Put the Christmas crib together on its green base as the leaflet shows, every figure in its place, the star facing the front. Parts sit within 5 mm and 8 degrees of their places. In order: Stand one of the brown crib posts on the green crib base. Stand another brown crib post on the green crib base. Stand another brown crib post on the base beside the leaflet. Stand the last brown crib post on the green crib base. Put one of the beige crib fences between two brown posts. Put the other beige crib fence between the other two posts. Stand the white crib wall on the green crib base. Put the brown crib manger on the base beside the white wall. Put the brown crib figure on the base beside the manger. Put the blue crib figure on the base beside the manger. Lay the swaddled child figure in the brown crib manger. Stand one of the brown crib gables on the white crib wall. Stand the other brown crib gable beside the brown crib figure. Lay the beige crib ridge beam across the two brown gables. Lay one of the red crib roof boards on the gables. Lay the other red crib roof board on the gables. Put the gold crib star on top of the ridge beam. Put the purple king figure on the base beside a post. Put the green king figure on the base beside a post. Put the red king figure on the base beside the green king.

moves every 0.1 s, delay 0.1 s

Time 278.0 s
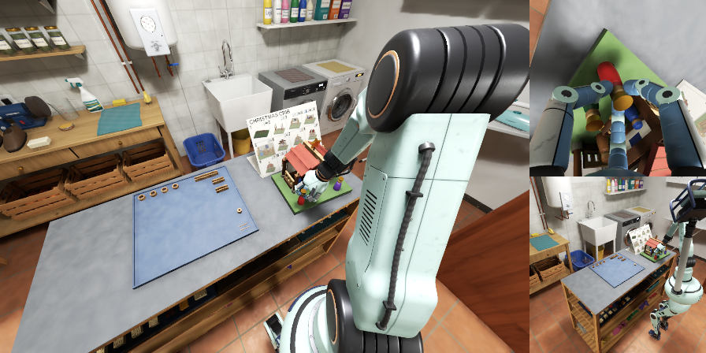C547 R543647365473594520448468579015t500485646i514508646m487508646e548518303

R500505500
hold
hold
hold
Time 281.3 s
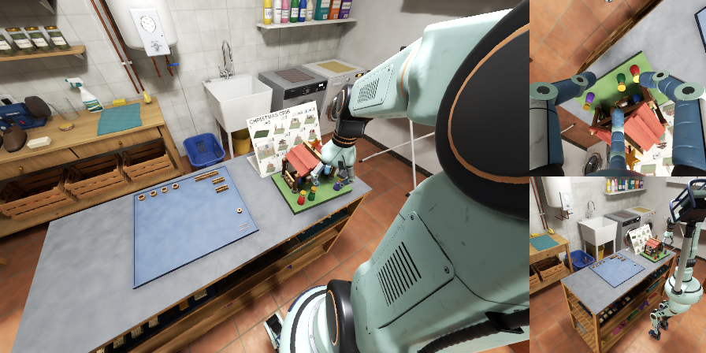C547 R553605347500600500424500565060t500462646i532519646m467519647e542508268

hold
hold
hold
hold
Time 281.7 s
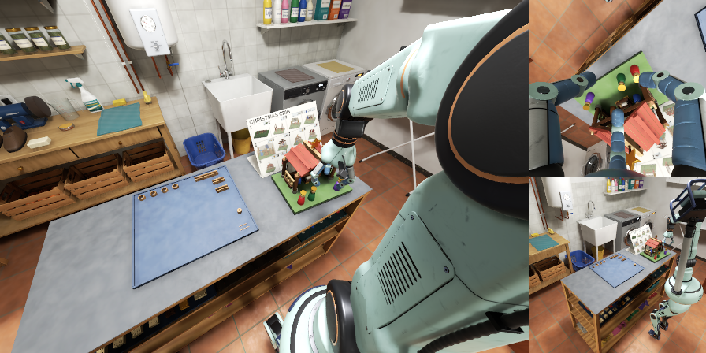C547 R553605347500600500424500565060t500462646i532519646m467519647e542508268

done
